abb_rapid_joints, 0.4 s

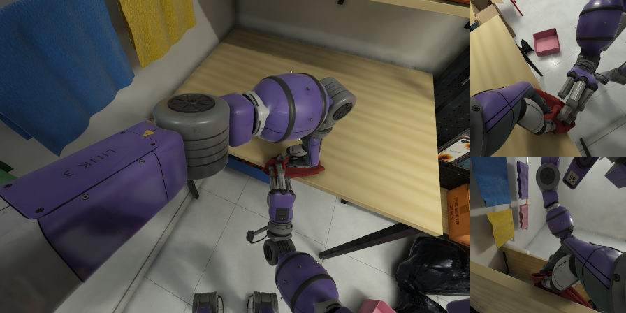R joints 13 5 -24 63 22 79 -20, 416 -112 818, 100 -2 0, 0 0 100, 5, tips 13 38 124, 24 52 126, 6 63 125, -10 43 56. L joints 89 -21 -92 43 72 -83 -48, 440 -140 832, 20 60 -77, 36 69 63, 1, tips 16 -35 125, 22 -53 126, 3 -48 126, -13 -47 122. Torso joints 460. Base. Head 0 58. Camera 142 0 1333, 53 0 -85, 0 -100 0
T_ROB_R: MoveAbsJ [13.1,5.2,-24.5,62.5,21.6,78.7,-20.3], vmax, fine, tool0;
T_ROB_R: g_MoveTo 4.9;
T_ROB_R: Set_thumb [12.8,37.7,124.1];
T_ROB_R: Set_index [23.8,52.4,126.4];
T_ROB_R: Set_middle [6.3,62.8,125.2];
T_ROB_R: Set_ring [-10.2,42.9,55.6];
T_ROB_L: MoveAbsJ [89.2,-20.9,-92.2,42.7,71.9,-83.2,-48.1], vmax, fine, tool0;
T_ROB_L: g_MoveTo 0.6;
T_ROB_L: Set_thumb [15.8,-34.8,125.5];
T_ROB_L: Set_index [22.4,-52.8,126.4];
T_ROB_L: Set_middle [3.0,-48.0,125.5];
T_ROB_L: Set_ring [-12.8,-46.9,121.8];
Set_torso [460.4];
Set_base [0.0,0.0,0.0];
Set_head [0.0,58.0];

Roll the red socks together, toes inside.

T_ROB_R: MoveAbsJ [13.3,5.1,-24.4,61.8,21.7,79.0,-20.1], vmax, fine, tool0;
T_ROB_R: g_MoveTo 0.0;
T_ROB_R: Set_thumb [17.1,55.3,117.3];
T_ROB_R: Set_index [20.5,39.6,122.0];
T_ROB_R: Set_middle [5.7,54.5,121.9];
T_ROB_L: MoveAbsJ [89.5,-20.8,-92.1,42.8,72.1,-83.5,-48.2], vmax, fine, tool0;
T_ROB_L: g_MoveTo 0.0;
T_ROB_L: Set_thumb [16.9,-58.9,116.4];
T_ROB_L: Set_index [19.4,-35.1,119.0];
T_ROB_L: Set_middle [4.4,-41.3,122.0];
T_ROB_L: Set_ring [-12.7,-47.6,121.8];
Set_base [-0.1,0.1,0.0];
